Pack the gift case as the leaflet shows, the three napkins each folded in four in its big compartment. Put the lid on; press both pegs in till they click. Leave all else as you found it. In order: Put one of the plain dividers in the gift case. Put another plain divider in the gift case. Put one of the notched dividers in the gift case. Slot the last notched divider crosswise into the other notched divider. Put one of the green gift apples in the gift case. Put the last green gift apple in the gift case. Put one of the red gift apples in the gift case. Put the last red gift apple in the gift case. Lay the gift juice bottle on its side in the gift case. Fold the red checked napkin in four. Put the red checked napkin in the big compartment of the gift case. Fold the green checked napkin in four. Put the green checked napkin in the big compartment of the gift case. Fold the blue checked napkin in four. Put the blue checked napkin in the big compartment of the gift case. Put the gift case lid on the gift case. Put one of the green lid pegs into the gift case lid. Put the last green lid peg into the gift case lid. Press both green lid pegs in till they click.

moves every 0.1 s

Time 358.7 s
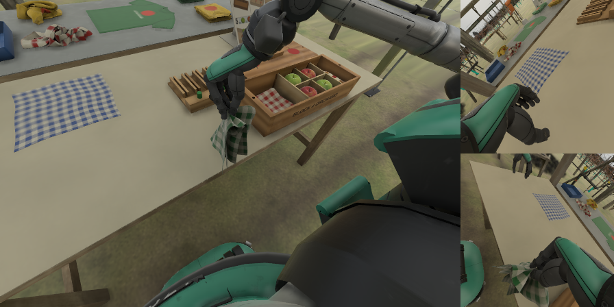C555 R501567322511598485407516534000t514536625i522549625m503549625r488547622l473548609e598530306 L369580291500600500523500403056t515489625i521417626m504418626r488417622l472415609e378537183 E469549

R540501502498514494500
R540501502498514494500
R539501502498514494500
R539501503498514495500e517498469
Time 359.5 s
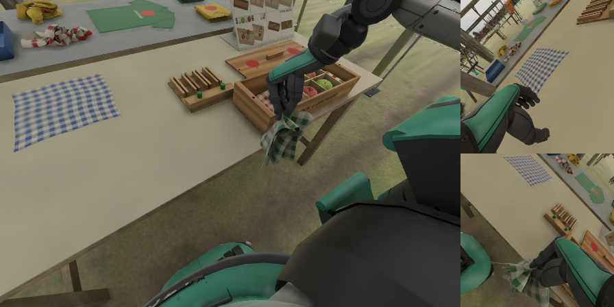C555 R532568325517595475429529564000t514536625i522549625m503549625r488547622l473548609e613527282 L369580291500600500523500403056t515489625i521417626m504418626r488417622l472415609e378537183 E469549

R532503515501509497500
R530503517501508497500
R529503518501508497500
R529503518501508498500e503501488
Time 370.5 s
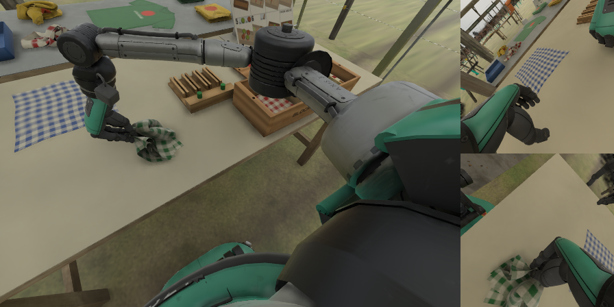C555 R440593325533591524426541447000t513537625i521549625m503548625r488547622l473548609e523537327 L373578291500600500524500403056t515489625i521417626m504418626r488417622l472415609e384535183 E469549

R491509493
R491509493
R491509493
R491509493
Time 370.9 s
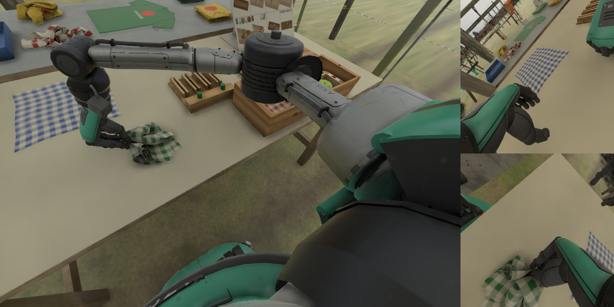C555 R437597322533591524426541447000t513537625i521549625m503548625r488547622l473548609e519539325 L373578291500600500524500403056t515489625i521417626m504418626r488417622l472415609e384535183 E469549

R491508493
R492508494
R493507494
R495504496
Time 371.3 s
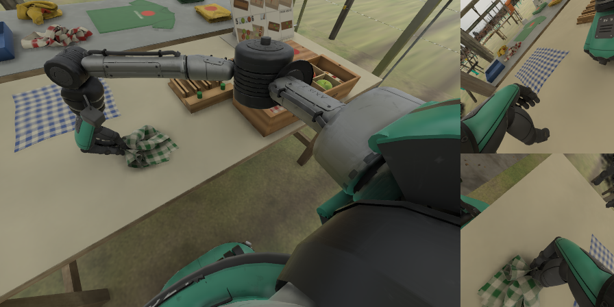C555 R433601320533591524426541447000t513537625i521549625m503548625r488547622l473548609e516540323 L373578291500600500524500403056t515489625i521417626m504418626r488417622l472415609e384535183 E469549

R498501498
hold
hold
hold
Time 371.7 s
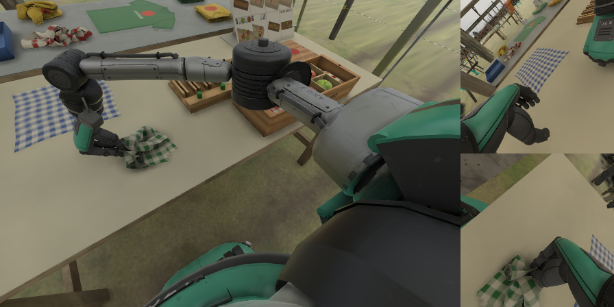C555 R433601319533591524426541447000t513537625i521549625m503549625r488547622l473548609e515541323 L373578291500600500524500403056t515489625i521417626m504418626r488417622l472415609e384535183 E469549

R497502497e497498499
R494505495e494499497
R493506494
R494506495
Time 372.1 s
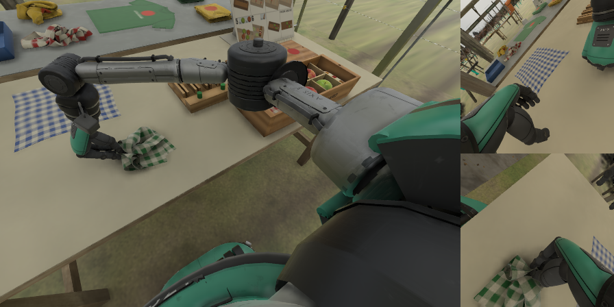C555 R431603318533591524426541447000t513537625i521549625m503549625r488547622l473548609e514540322 L373578291500600500524500403056t515489625i521417626m504418626r488417622l472415609e384535183 E469549

R496504496
R497502498
hold
hold
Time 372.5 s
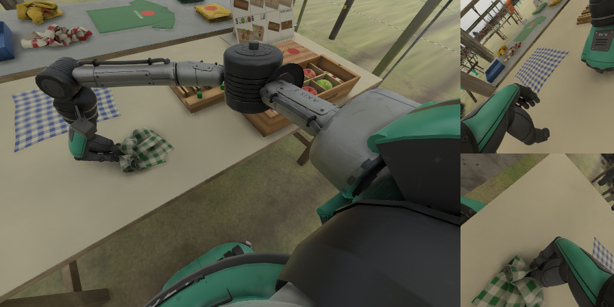C555 R429604317533591524426541447000t513537625i521549625m503549625r488547622l473548609e512541321 L373578291500600500524500403056t515489625i521417626m504418626r488417622l472415609e384535183 E469549

hold
E508500
E532500
E565500
E594500
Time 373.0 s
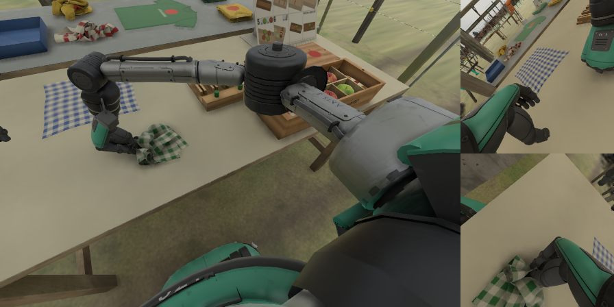C555 R437602324535591521421541454000t513537625i521549625m503549625r488547622l473548609e520539320 L379576303500600500514500401056t515489625i521417626m504418626r488417622l472415609e379534195 E477549

E607500
E598500
E569500
hold
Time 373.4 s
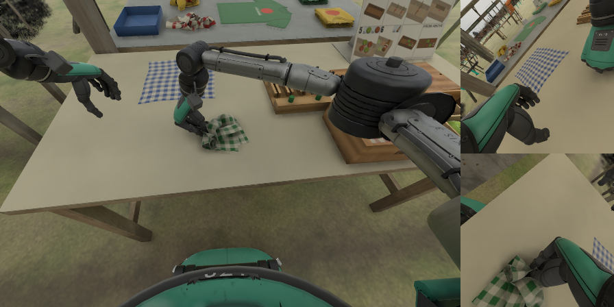C556 R478607340540591506409541489000t513537625i521549625m503549625r488547622l473548609e553544304 L417581344500600500474500403056t515489625i521417626m504418626r488417622l472415609e374538244 E498549

hold
hold
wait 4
Rt503519494i499493497m501497498r500501500l500502500
R500500500500500501500t503508498i499503500m501504500r500508500l500504500
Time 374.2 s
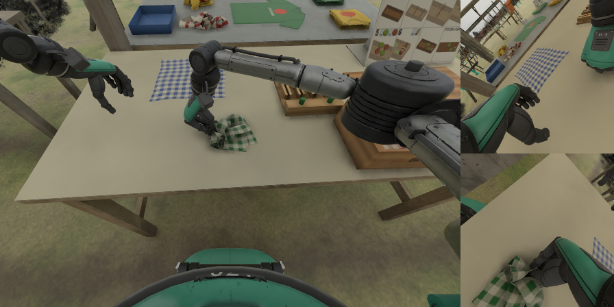C556 R484607341541591503409541494000t513537625i522549625m503549625r488547622l473549609e557544301 L423581349500600500469500405056t515489625i521417626m504418626r488417622l472415609e375538251 E500549

R500499500t502504499i499503500r500507500l498507501
R500499499500500502500t502497499i500510500m501509500r500510500l500508500
Rt503502499i500506499m500504500r500503500l500504500
R501499500499500501500t502496500i500511498m500507501r500506500l500506499
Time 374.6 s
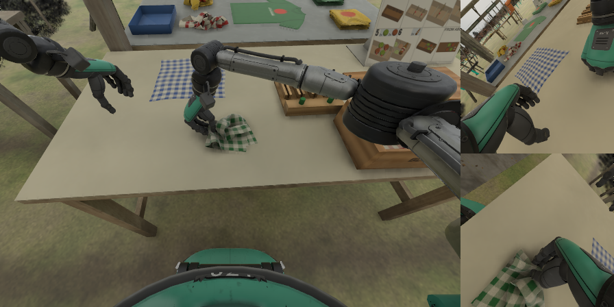C556 R484607341539592503408539494004t515537624i521555625m504557625r488557622l472557609e558545301 L423581349500600500469500405056t515489625i521417626m504418626r488417622l472415609e375538251 E500549

R501499500499500501500t501498500i500504500m500502500r500503500l500504500
R501499500500500502500t500492500i500507501m500507500r500508500l500508500
Rt500497500i500501501m500503500r500503500l500505500
R500499500500500501500t500492500i500506500m500507500r500507500l500508500
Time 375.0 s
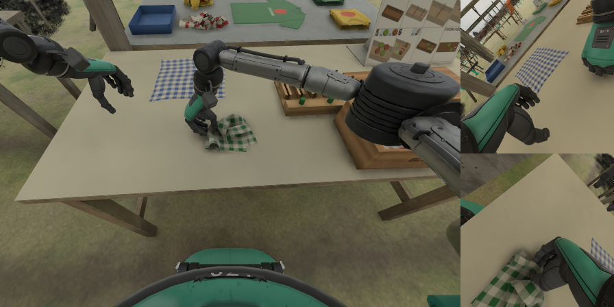C556 R484605342537593503407537494016t515531624i521563625m504563625r488563622l472564609e558544301 L423580350500600500468500405056t515489625i521417626m504418626r488417622l472415609e374537253 E500549

R500499500499500501500t500498500i500502500m500502500r500502500l500503500
Rt500493500i500507500m500507500r500507500l500507500
R500499500500500502500t500498500i500502500m500502500r500502500l500502500
R500498499t500493500i500507500m500507500r500507500l500507500
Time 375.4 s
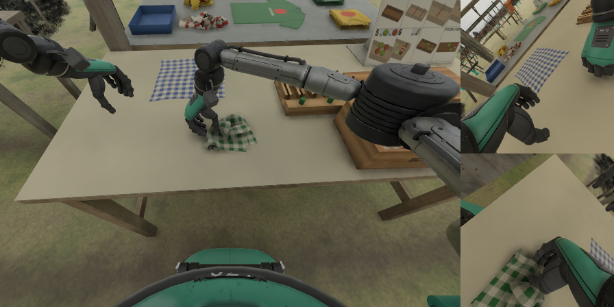C556 R484606341536593502407536493028t515526624i521568625m504568625r488569622l472571609e559545301 L423581349500600500469500405056t515489625i521417626m504418626r488417622l472415609e375538251 E500549

R500496499500500502500t500498500i500502500m500502500r500502500l500502500
R500493500500500503500t500493500i500506500m500506500r500506500l500506500
R499490500499500504500t500498500i500502500m500502500r500502500l500502500
R498487499499501505500t500494500i500505500m500505500r500505500l500505500
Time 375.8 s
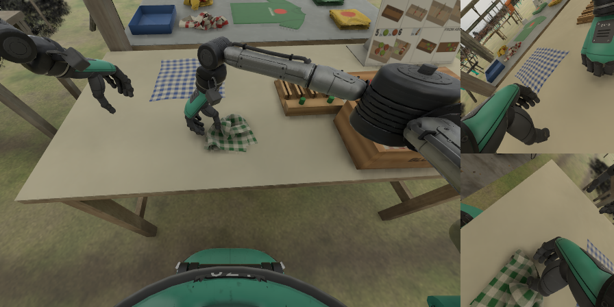C556 R484604341532595502405532493038t515521624i521574626m504574625r487574622l472576609e561545301 L423581349500600500469500405056t515489625i521417626m504418626r488417622l472415609e375538251 E500549

R497484499500502506500t500498500i500502500m500502500r500502500l501502500
R497482500500502506500t500495500i500504500m500504500r500504500l501504500
R500481500500503506500t500498500i500502500m500502500r500502500l500502500
R505481500500505507500t500496500i500503500m500503500r500503500l500503500
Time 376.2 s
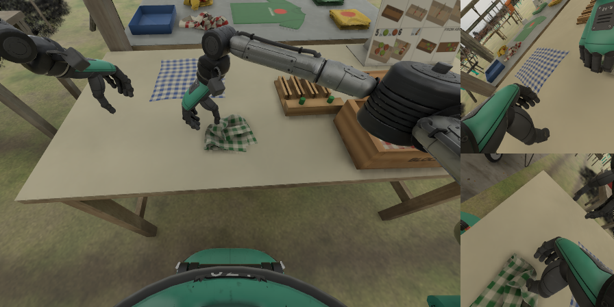C556 R483597341524597501403524496046t515516624i521577626m504578625r487578622l473580609e565544301 L423581349500600500469500405056t515489625i521417626m504418626r488417622l472415609e375538251 E500549

R512481501500507507500t500498500e524495497
R520482503500509507500t500497500i500503500m500503500r500503500l500503500e530495495
R526482504501511506500e534495492
R531482504501513507500t500497500i500502500m500502500r500503500l500502500
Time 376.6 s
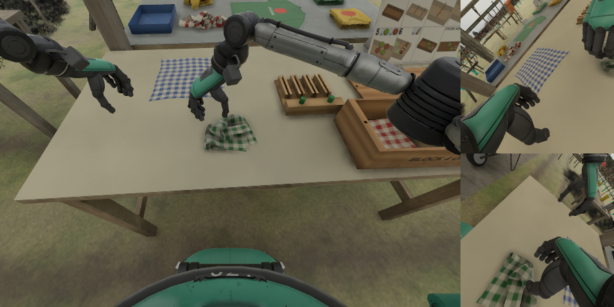C557 R489590342515599500401515508052t515514624i521580626m504581625r487581622l472583610e576542299 L423581348500600500469500405056t515489625i521417626m504418626r488417622l472415609e375538251 E500549

R532482503501514507500i500502500m500502500
R533483503501514507500t500498500i500502500m500502500r500502500l500502500
R532483504501514506500
R529485504500512506500
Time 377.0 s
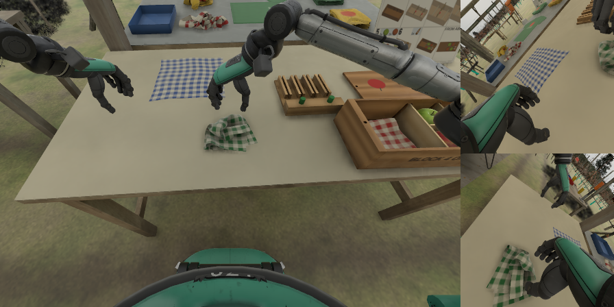C557 R502583343505600500404505527056t515511624i521582626m504583625r487583622l472586609e591542292 L423581348500600500469500405056t515489625i521417626m504418626r488417622l472415609e375538251 E500549

R524487503500510505500
R517491502500507503500
R511494501500505502500
R505497500
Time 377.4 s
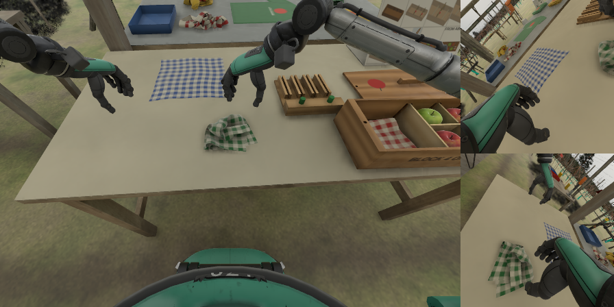C557 R509579344500600500407500538057t515511624i521583626m504583625r487583622l472586609e598542288 L423581348500600500469500405056t515489625i521417626m504418626r488417622l472415609e375538251 E500549

R502499500500501500500
hold
R500500500
hold
R500500499501501501500t500498500i500501500m500501500r500501500l500501500
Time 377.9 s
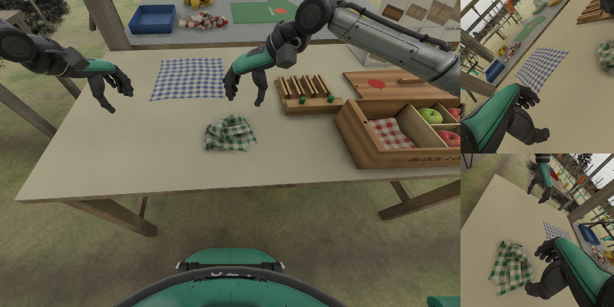C557 R509579344500600500408500539057t515511624i521583626m504583625r487583622l472586609e598541287 L423581348500600500469500405056t515489625i521417626m504418626r488417622l472415609e375538251 E500549

R500502499502502502500
R501505498503505504500t500498500i500502500m500502500r500502500l500502500e510501492
R501507497505508506500i500502500
R501509496507511509500t500498500i500503500m500503500r500502500l500501500
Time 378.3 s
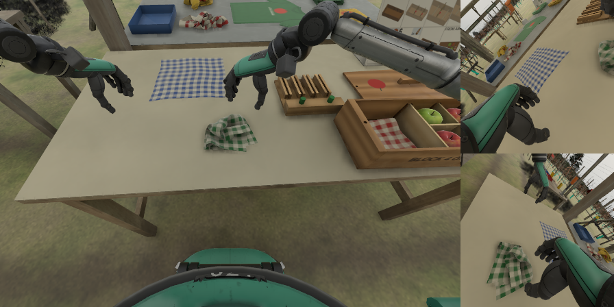C557 R509580344495600504411494544061t515509624i521584626m504585625r487585622l472588609e602542285 L423581348500600500469500405056t515489625i521417626m504418626r488417622l472415609e375538251 E500549

R501511496508512510500i500502500m500502500r500502500
R501512496509512510500t500497500i500502500m500502500r500503500l501501500
R501512495509512510500
R500512495509512510500t500498500i500502500m500502500r500502500l500502499
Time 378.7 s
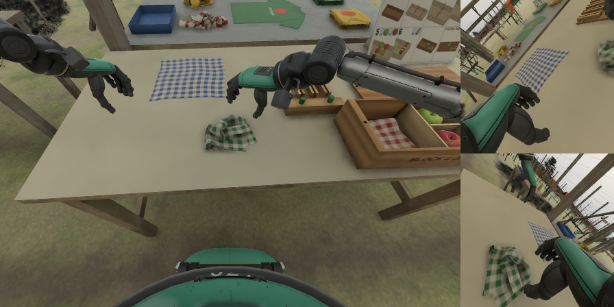C557 R509585343483597518421476557066t515506624i521587626m504587625r487588622l473589609e608546277 L423581348500600500469500405056t515489625i521417626m504418626r488417622l472415609e375538251 E500549

R500512495508513510500
R500512495508513510500t500498500i500502500m500502500r500502500l500504499
R500513495508512510500m500502500
R500512496509512510500t500497500i500502500m500502500r500502500
